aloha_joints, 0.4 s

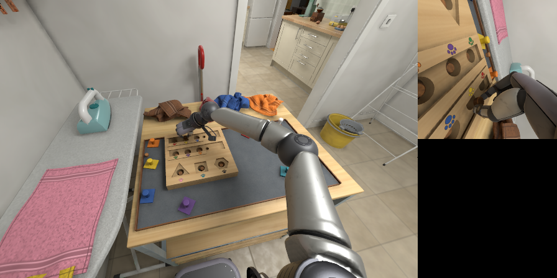R joints 89 34 87 76 -69 -45 -66, 615 -15 913, 41 4 -91, -1 100 3, 6, tips 13 25 105, 13 50 106, 5 37 58, -8 34 51. Torso joints 728. Base. Head -12 47. Camera 129 -19 1401, 67 -15 -73, -21 -98 0
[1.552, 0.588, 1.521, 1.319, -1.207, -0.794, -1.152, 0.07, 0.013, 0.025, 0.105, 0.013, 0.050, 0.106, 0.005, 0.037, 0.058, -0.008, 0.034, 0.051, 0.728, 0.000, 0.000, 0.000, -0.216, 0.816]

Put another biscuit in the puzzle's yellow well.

[1.536, 0.583, 1.525, 1.309, -1.214, -0.787, -1.169, 0.00, 0.014, 0.032, 0.104, 0.014, 0.044, 0.104, 0.005, 0.037, 0.058, -0.008, 0.034, 0.052, 0.728, 0.000, 0.000, 0.000, -0.217, 0.816]
